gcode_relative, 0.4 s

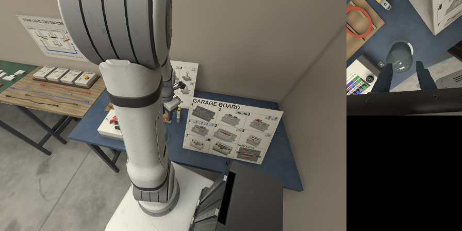R 179 -299 211, 1 0 -100, -92 39 -1, 41. Base. Head -64 51. Camera -43 82 760, 27 -56 -78, -90 -44 0

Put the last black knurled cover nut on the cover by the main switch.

G91 G1 X-105.2 Y-24.9 Z1.7 A0.0 B-0.1 C11.5 S41.4
